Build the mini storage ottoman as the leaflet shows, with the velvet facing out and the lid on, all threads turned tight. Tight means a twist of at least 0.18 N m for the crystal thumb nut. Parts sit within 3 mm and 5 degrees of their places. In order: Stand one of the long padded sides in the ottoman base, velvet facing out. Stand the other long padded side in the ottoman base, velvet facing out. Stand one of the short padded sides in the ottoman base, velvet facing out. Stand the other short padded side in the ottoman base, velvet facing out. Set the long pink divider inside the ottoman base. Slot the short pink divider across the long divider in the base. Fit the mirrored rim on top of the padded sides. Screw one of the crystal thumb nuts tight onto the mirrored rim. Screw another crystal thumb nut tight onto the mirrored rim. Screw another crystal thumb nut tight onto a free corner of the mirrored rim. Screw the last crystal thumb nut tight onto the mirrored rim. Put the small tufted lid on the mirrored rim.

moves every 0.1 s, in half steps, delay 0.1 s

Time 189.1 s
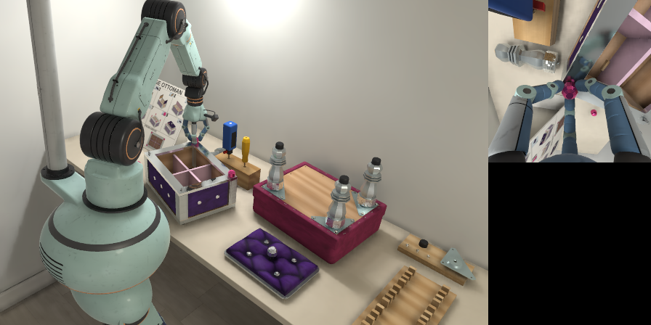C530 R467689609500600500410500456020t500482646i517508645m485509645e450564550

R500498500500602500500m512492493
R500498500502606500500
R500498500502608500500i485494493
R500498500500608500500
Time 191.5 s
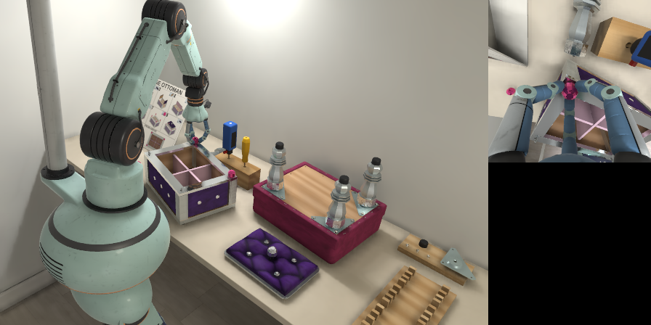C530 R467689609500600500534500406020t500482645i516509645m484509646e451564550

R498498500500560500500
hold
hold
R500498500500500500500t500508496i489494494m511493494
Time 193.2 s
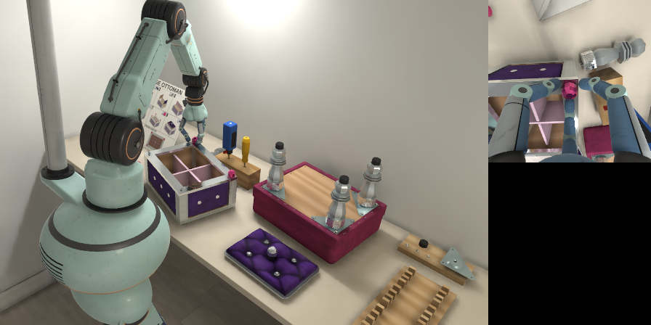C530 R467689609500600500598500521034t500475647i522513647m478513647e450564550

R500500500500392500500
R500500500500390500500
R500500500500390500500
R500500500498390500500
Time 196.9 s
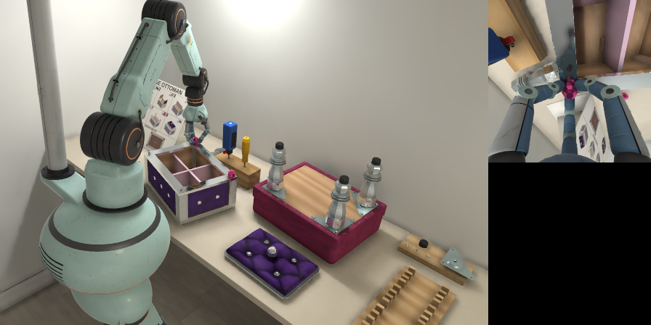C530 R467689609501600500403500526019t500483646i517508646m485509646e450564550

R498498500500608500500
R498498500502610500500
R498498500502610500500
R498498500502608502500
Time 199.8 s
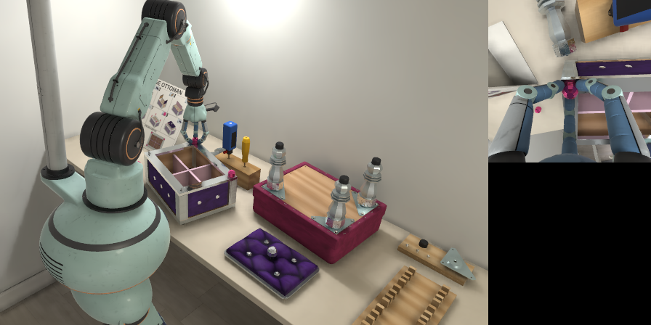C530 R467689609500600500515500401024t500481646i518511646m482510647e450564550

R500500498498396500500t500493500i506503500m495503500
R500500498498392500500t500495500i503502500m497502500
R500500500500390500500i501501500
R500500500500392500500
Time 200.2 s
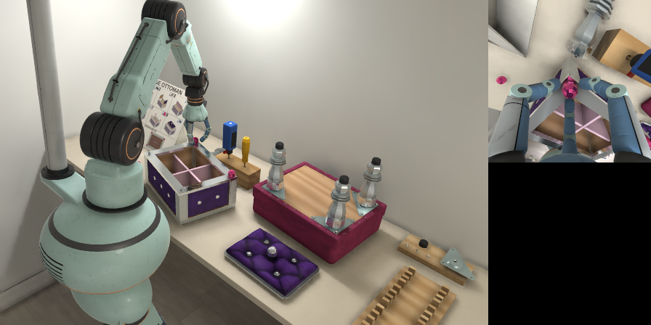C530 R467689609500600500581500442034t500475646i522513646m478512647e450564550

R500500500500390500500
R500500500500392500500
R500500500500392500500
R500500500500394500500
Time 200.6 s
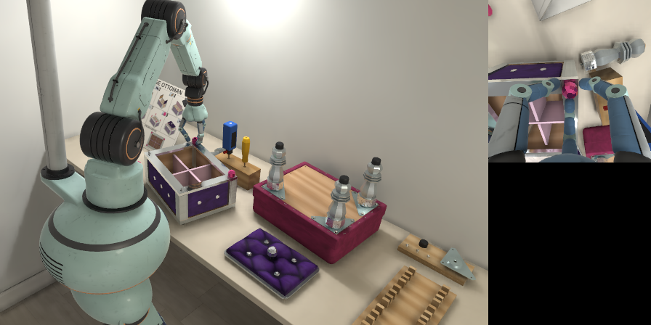C530 R467689609500600500598500521034t500475646i522513646m478512647e450564550

R500500500498392500500
R500500500498392500500
R500500502500392500500
R500500500500390500500
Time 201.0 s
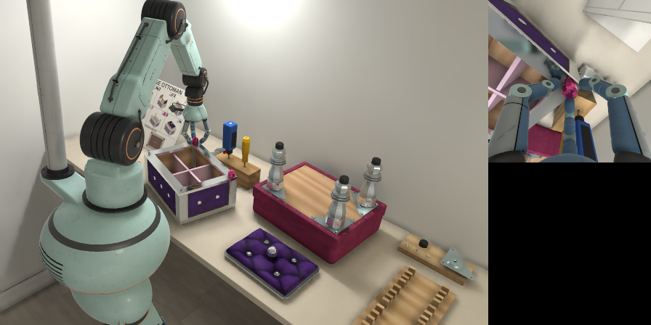C530 R467689609500600500550500586034t500475646i522513646m478512647e450564550

R500498500500394500500
R500498500498392500500
R500500500498392500500
R500500500500392500500
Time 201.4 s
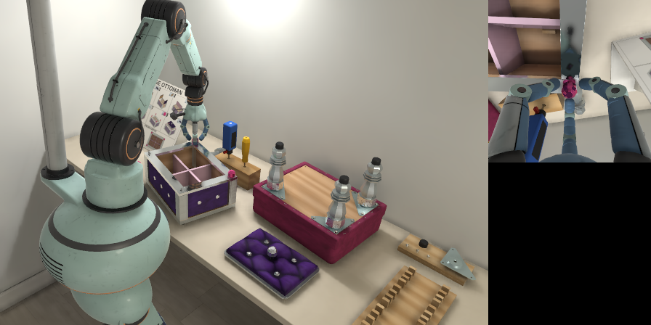C530 R467688609500600500471500596034t500475646i522513646m478512647e450564550

R500500500500392500500
R500500500500392500500
R500500500498390500500
R500500500498392500500
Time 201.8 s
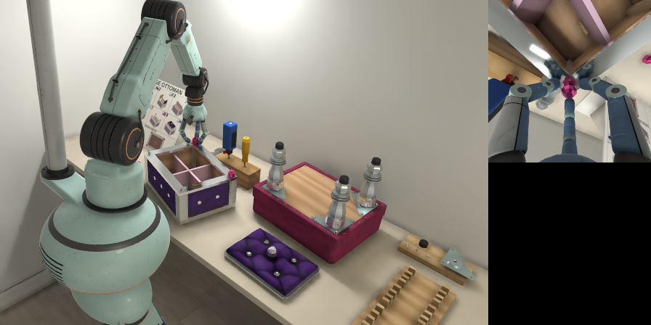C530 R467688609500600500410500544034t500475646i522513646m478512647e450564550

R500500500500390500500
R500500500500392500500
R500500500500390500500
R500500500500392500500
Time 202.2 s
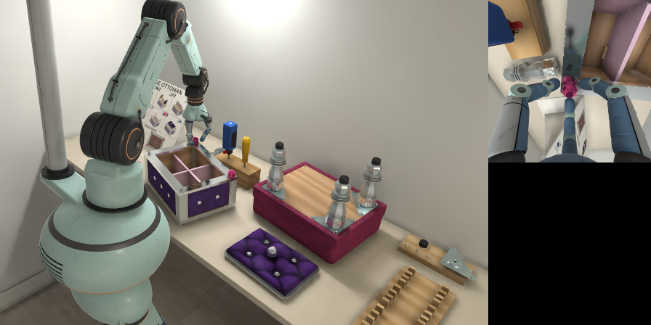C530 R467688609500600500407500463034t500475646i522513646m478512647e450564550

R500500500500392500500
R500500500500400500500
R500500500500438500500
R500500500500480500500
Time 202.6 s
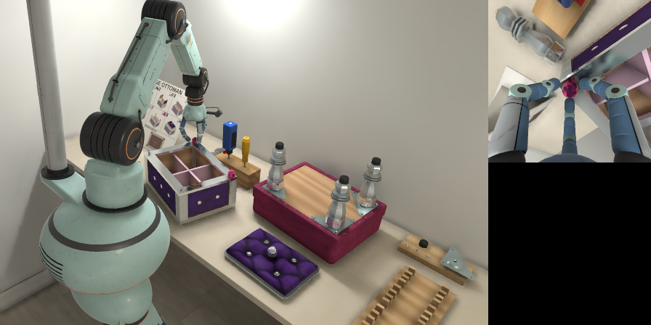C530 R467688609500600500450500413034t500475646i522513646m478512647e450564550

hold
hold
R500500500500502500500t500505500i496497500m504498500
R500500500500506500500t500510500i491495500
R500500500500508500500t500504500i495497500m504498500
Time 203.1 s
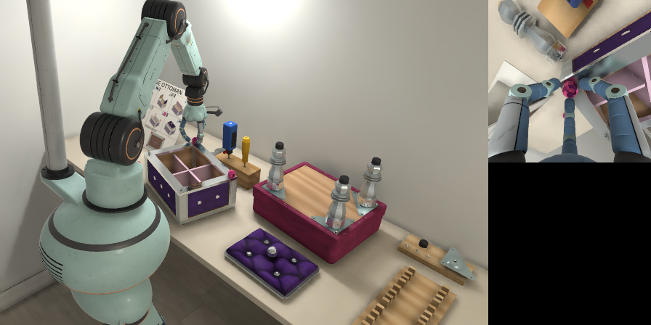C530 R467688609500600500450500413030t500477646i520512646m480512647e450564550

R500500500500506500500t500505500i496498500m504497500
R500500500500506500500t500499500i501500500m504497500
R500500500500514500500t500502499i497498499m502499499
R500500500500550500500t500505498i492496497m506497497
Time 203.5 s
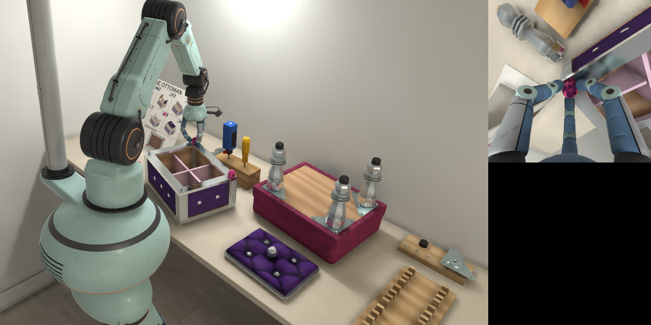C530 R467688609500600500445500416023t500480647i518510647m483510647e450564550

R500500500500586500500t500509496i487494494m509494494
R500500500500604500500t500509496i487494493m510493494
R500500500500608500500t500510496i486494493m511493494
R500498500500606500500t500511495i484493492m513492493
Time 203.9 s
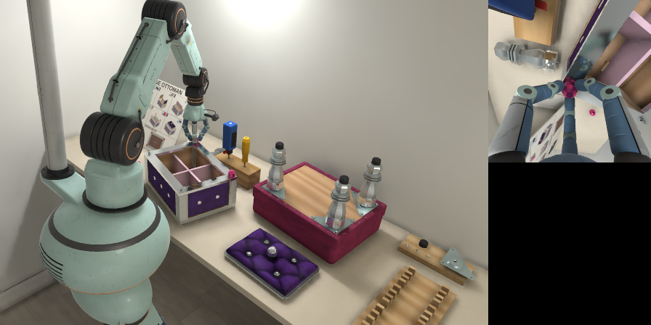C530 R467689609500600500406500466020t500482646i516508646m484509646e451564550

R498498500500608500500t500512494i483493491m514491492
R498498500500608500500
R498498500500606500500
R498498500500606500500m515492492
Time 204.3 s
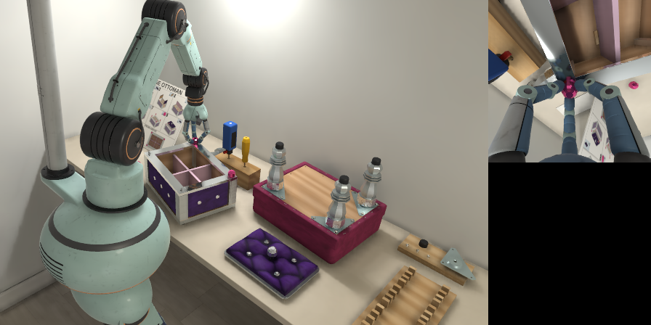C530 R467689609500600500411500546020t500482646i516508646m484509646e450564550

R500498500502606500500
R500498500502606500500
R498498502500610500500
R498498502500606500500
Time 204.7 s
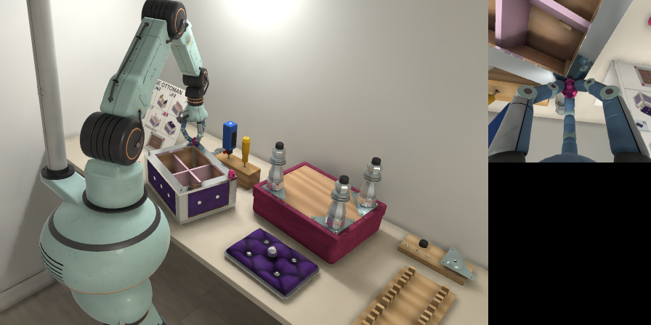C530 R467689609500600500472500596020t500482646i516508646m484509646e450564550

R498498500500608500500
R500498500500606500500
R500498502502606500500
R500498502502608500500
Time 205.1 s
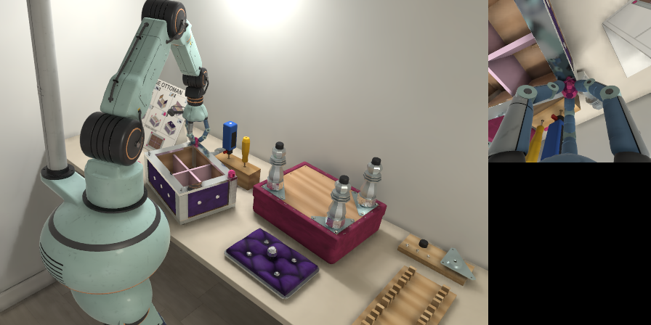C530 R467689609500600500551500586020t500482646i516508646m484509646e450564550

R500498500500608500500
R500498500500606500500
R498498502502606500500
R500498500502606500500
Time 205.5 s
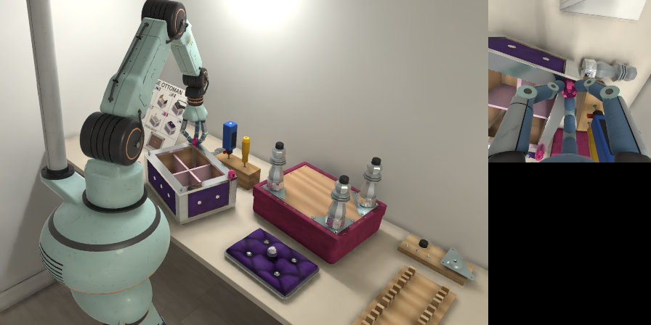C530 R467689609500600500598500521020t500483646i516508646m484509646e450564550

R500498500500608500500
R500498500500610500500
R500498500500608500500
R500498500500606500500
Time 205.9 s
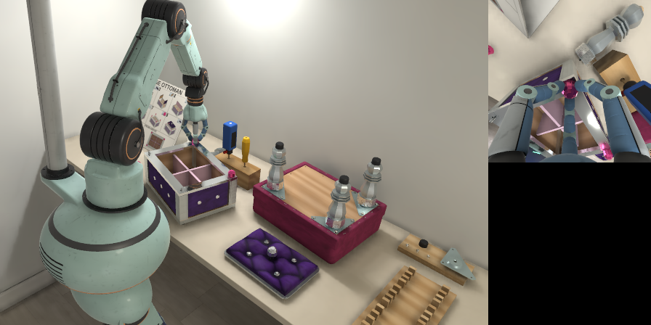C530 R467689609500600500582500443019t500483646i516509646m484509646e451564550

R500498500500608498500
R500498500500610498500
R498498500502602500500t500511495i483494491
R500498500502560500500
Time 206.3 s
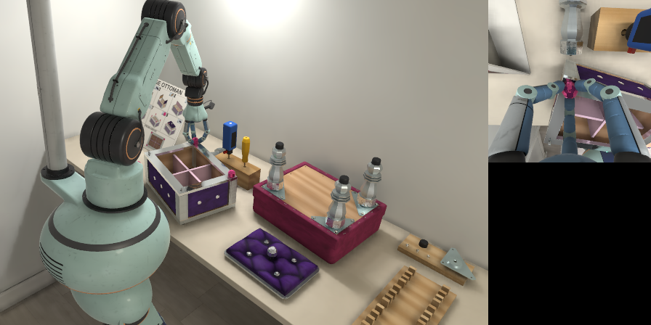C530 R467689609500600500515500401020t500483646i516509646m484509646e450564550

R500496500500520500500
Rt500509496i485495493m513493493
Rt500507497i487496494m511494494
hold
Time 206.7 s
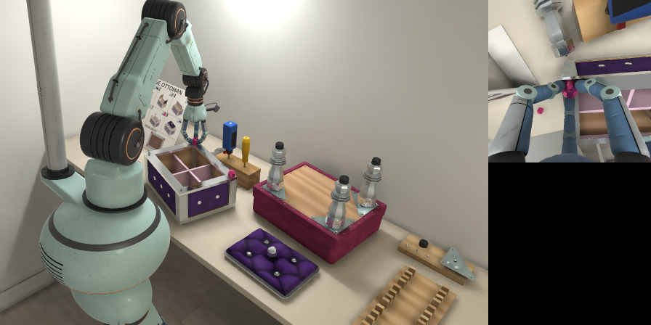C530 R467689609500600500497500400020t500483646i516509646m484509646e450564550

hold
R498496500
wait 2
R498494500500498500500t500504498i493498497m506497497
R498494500500488500500t500499500i499500500m500499500
R500496500500450500500t500498500i502501500m498501500
R500496498500412500500t500496500i503502500m496502500
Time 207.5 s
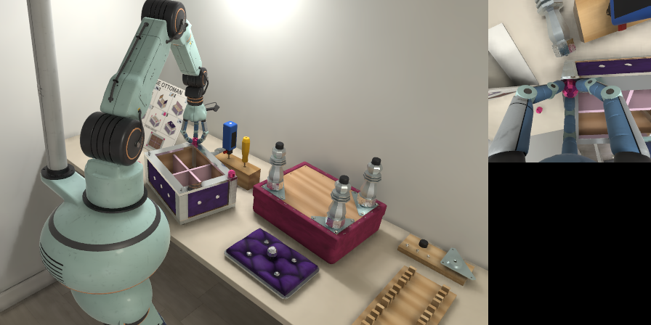C530 R467688609500600500507500400023t500481646i517511647m483509646e450564550

R500500498500396500500t500494500i505502499m496503500
R500502500498392500500
R500500500498392500500
R500500500500392500500m499501500
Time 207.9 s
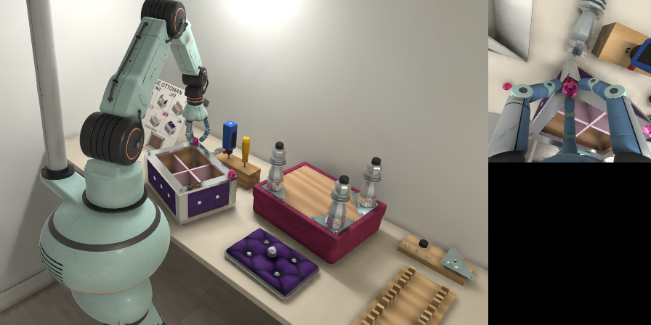C530 R467688609500600500575499434033t500476646i522513646m479512646e450564550

R500500500500394500500
R500500500500394500500
R500500500498392500500
R500500500498394500500
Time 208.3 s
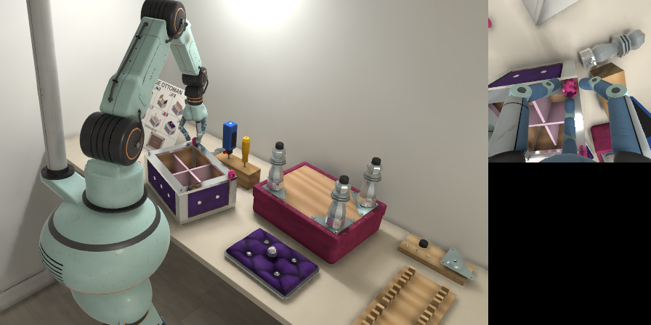C530 R467688609500600500599499510034t500475646i522513646m478513646e450564549

R500500500500394500500
R500500500500394500500
R500500500498392500500
R500500500498394500500
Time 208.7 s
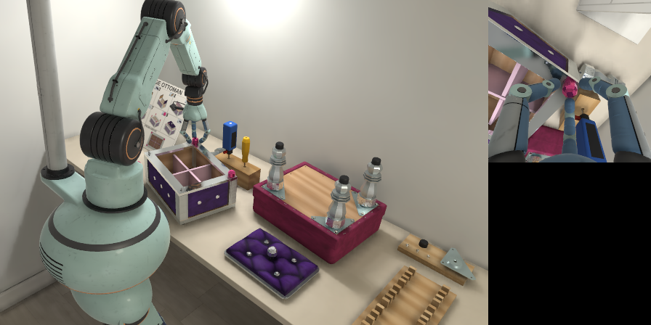C530 R467688609501600500561499579034t500475646i522513646m478513646e450564549

R500500500500392500500
R500500500500392500500
R500500500498392500500
R500500502498394500500
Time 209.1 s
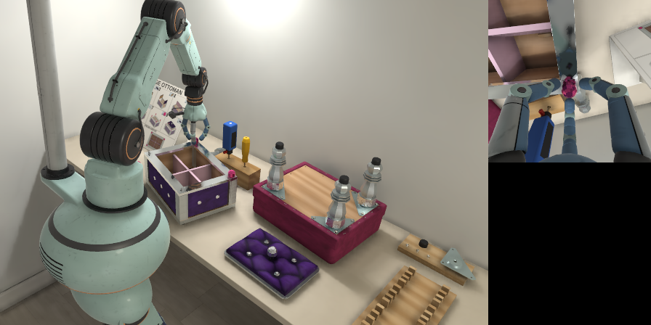C530 R467688609500600500484500599034t500475646i522513646m478513646e450564549

R500500502500394500500
R500500500500392500500
R500500498498390500500
R500500500498392500500
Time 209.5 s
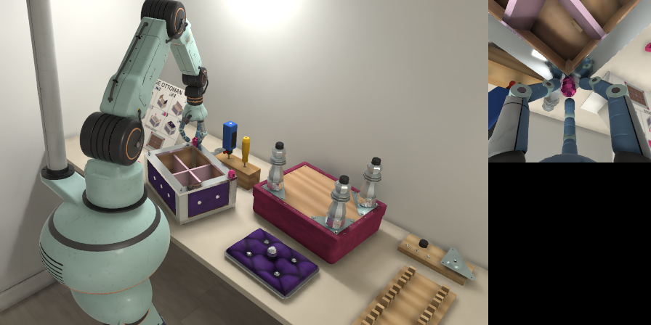C530 R467688609500600500417500556034t500475646i522513646m478513646e450564549

R500500500500392500500
R500500500500392500500
R500498500500392500500
R500500500500394500500
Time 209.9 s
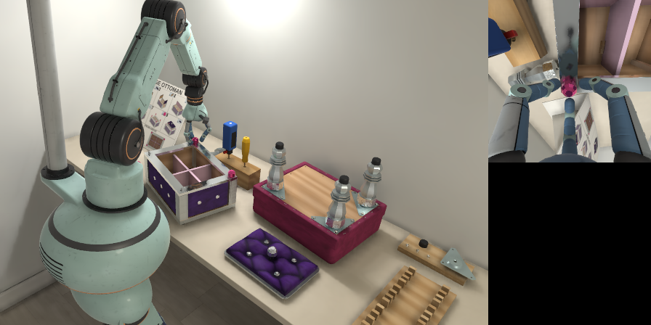C530 R467688609500600500403500478034t500475646i522513646m478513646e450564549

R500500500500392500500
R500500500498400500500
R500500500500438500500
R500500500500478500500
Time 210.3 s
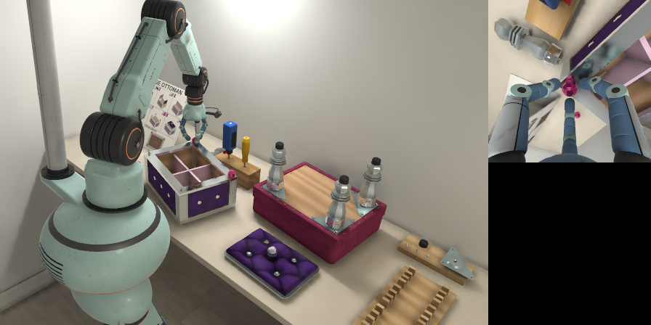C530 R467688609500600500444500417034t500475646i522513646m478513646e450564550

hold
hold
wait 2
R500502500
R502504500
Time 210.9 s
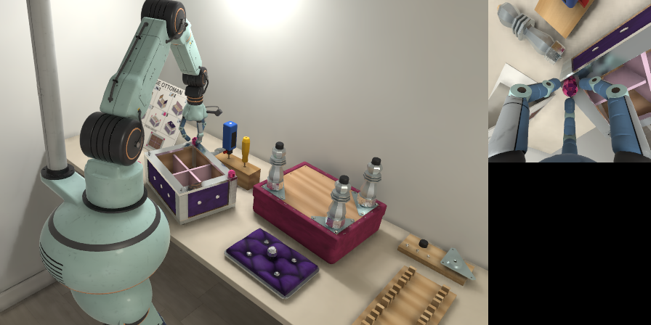C530 R467688609500600500447500415034t500475646i522513646m478513646e450564550

hold
R500500500
hold
hold
R500500500500502500500t500509500i491495500m508495500
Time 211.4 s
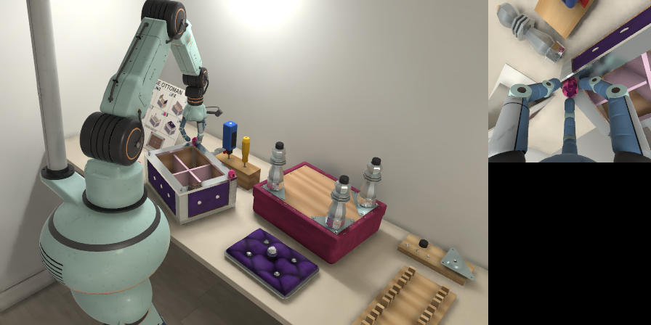C530 R467688609500600500447500415034t500475646i522513646m478513646e450564550

R500500500500506500500t500503500i496498499m504497499
R500500500500506500500t500502500i498499500m503498500
R500500500500506500500t500504500m504498500
R500500500500506500500t500504501
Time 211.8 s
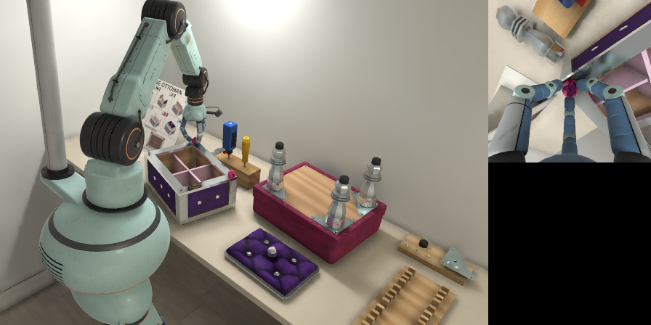C530 R467688609500600500444500417025t500480646i519511646m483510647e450564550

R500500500500514500500t500504500
R500500498500548500500t500503498i495497498m505497497
R500502498500582500500t500508495i489493495m511493493
R500500498500598500500t500513493i483490492m516490490
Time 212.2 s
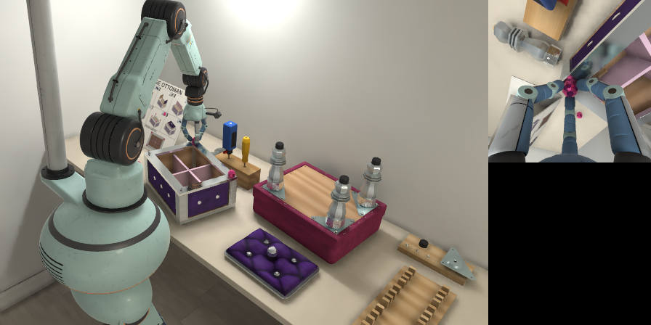C530 R467689609500600500419500442021t500482646i517510646m485509646e450564550

R500500500500604500500t500514493i483491491m517489490
R500500500500604500500
R500498498500602500500m516490490
R500498498500602500500
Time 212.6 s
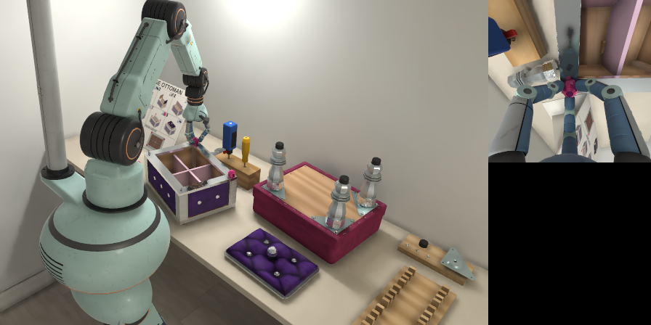C530 R467689609500600500401500516019t500482646i517509645m486508646e450564550

R500498498500602500500
R498498498500602500500
R498498498500604500500
R498498498500604500500
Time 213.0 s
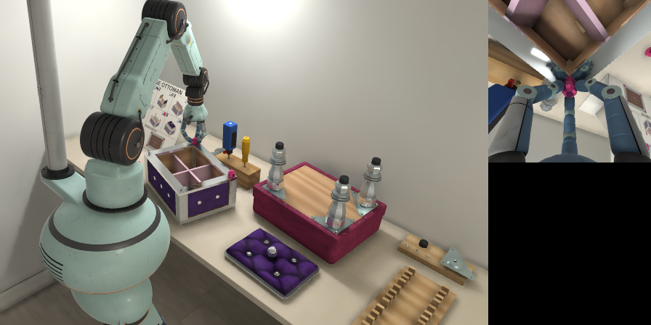C530 R467689609500600500442500581019t500482646i516509645m486508646e451564550

R498498500500602500500
R498498500500602500500
R498498500502604500500
R498498500502602498500t500514493i485491492m516489490
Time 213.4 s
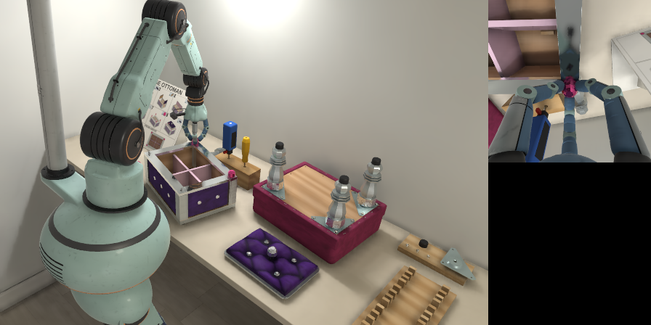C530 R468689609500600500516500599019t500482646i516509645m486508646e451564550

R496498500500602500500
R496498502500604500500
R498498502502604500500
R498498502502604500500
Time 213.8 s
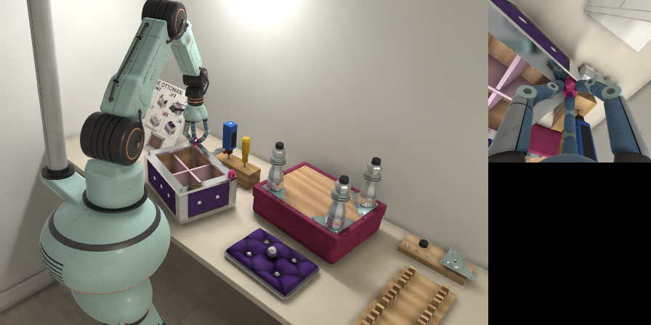C530 R468689609500600500581500559019t500482646i517509645m486509646e450564550

R498498502502602500500m515487490
R498498504502604500500
R498498504502598500500i482494491m511484490
R500500500500478500500i481497492m510482491
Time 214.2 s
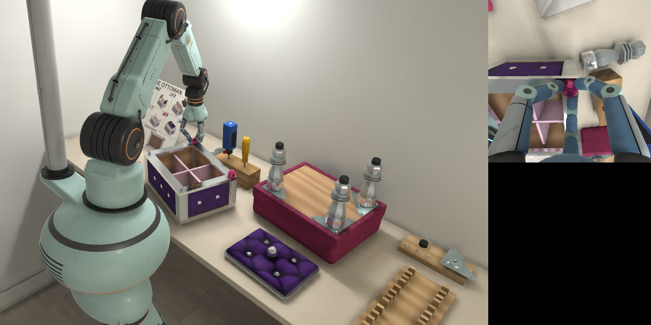C530 R467689609500600500599500487019t500482646i518504645m489513645e450564550

Ri482500492m509479490
hold
hold
Ri485497493m513481489
hold
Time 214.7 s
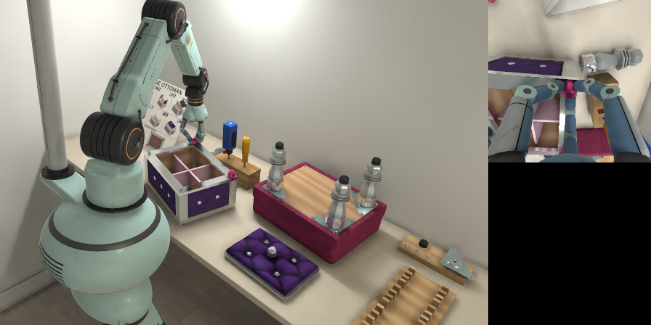C530 R467689609500600500599500514019t500482646i515507645m485510646e450564550

R501500494500508500500
R501500494500516500500
R500500496498518500500i486498494m512480489
R500500496498518500500
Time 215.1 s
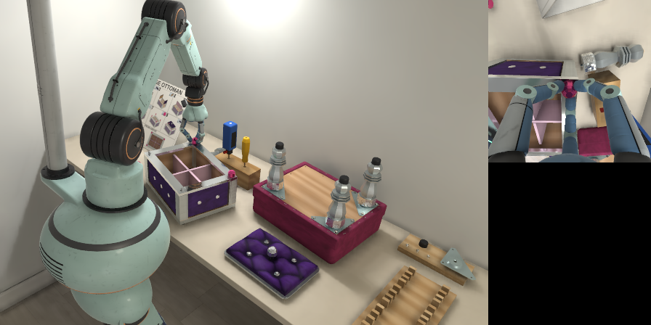C530 R467689609500600500600500505019t500482646i515507645m486510646e450564550

R500500496500520500500
R498500496500518500500i486500494m511479489
R498500496500514500500
R500500496500510500500
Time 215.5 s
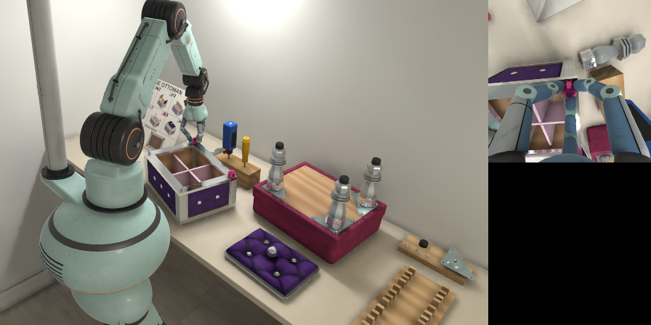C530 R467689609500600500600500493019t500482646i516507645m486510646e450564550

R500500496500508500500
R500500496500508500500i484501494m512479488
R500500498500508500500t500514493i482500493m515487490
R502500498500508500500i481498492m515499494
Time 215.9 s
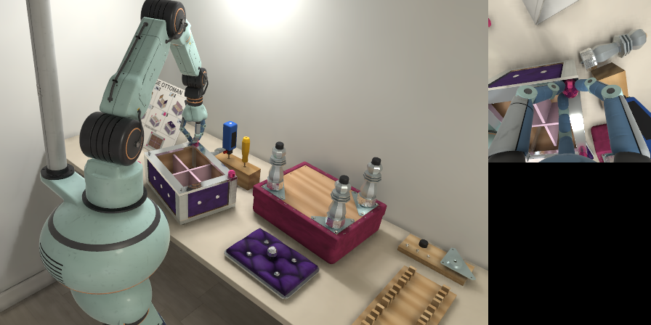C530 R467689609500600500599500488017t500485645i517509646m488491639e450564550

R504500496500506500500i481494491m509509501
R506500497500506500500i482492490m506512502
R506502497498508500500m507513502
R506502497498508500500i481490489m507513502
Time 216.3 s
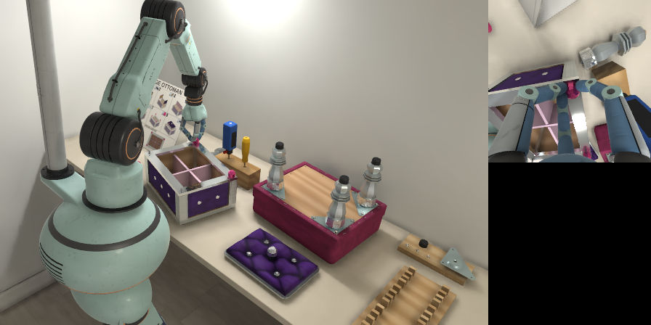C530 R467688609500600500599500483014t500487644i516510646m489493640e450564550

R504502496500506500500i481489489m508514502
R504502496500508500500t500508496i482489489m509515501
R504504496500512500500t500506497i483488489m511515501
R504504496500516500500i482487488m512516500
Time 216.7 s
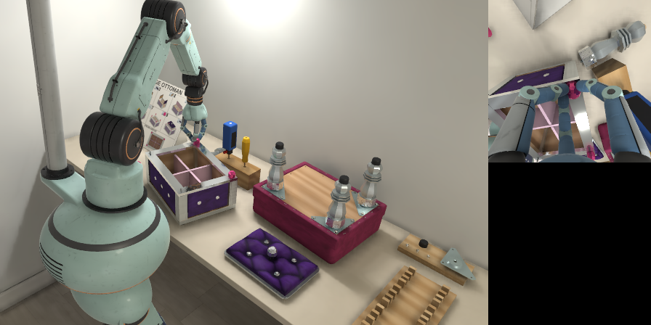C530 R467688609500600500597500477012t500490642i517511646m489495641e450564550

R502504496500518500500i482486488m513515499
R502504498500518500500t500504498i481485487
R502504498500518500500i481485487
R502504498500520498500i479485486
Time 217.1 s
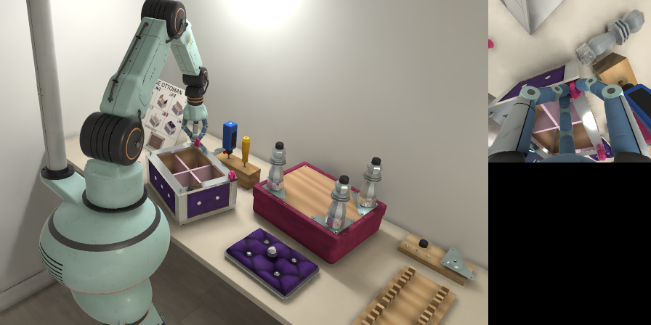C530 R467688609500600500593500464010t500491642i518506645m489497642e450564549

R502506498500520498500i479488487m514513497
R504506498500516500500t500504499i487502497m514499494
R506504501500508500500i489503498m513496494
R506504501t500505498
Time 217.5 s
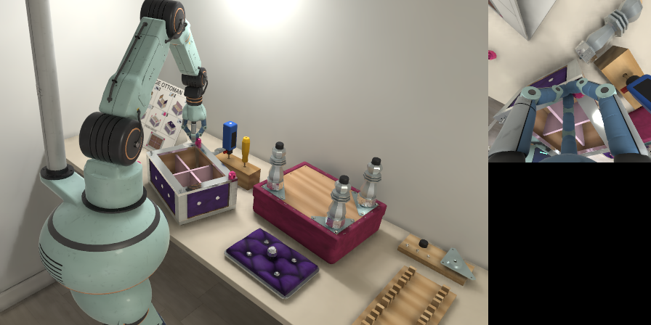C530 R467688609500600500589500454001t500492642i510497640m492501642e450564549

Rt500505498
Rt500492504i505509506m494507504
R500500500
Ri504509505
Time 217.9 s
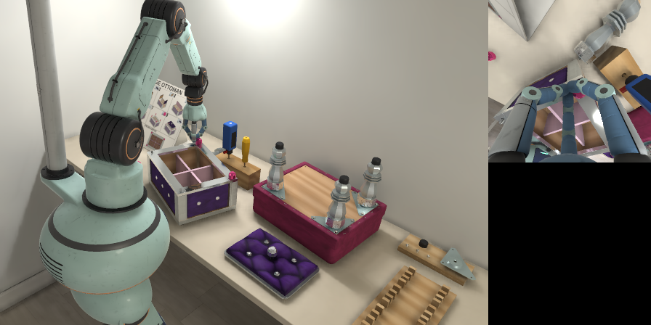C530 R467688609500600500589500454008t500487645i511498643m490505645e450564549

Ri504510505
Ri503511505
Ri503513504
Ri505511504
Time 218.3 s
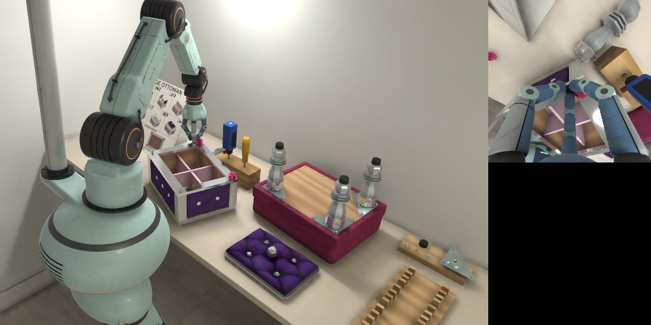C530 R467688609501600500589500454013t500484646i512502645m487508646e450563549

Ri504512503
R504504498i504513503
R500500500i504513503
Ri504513503
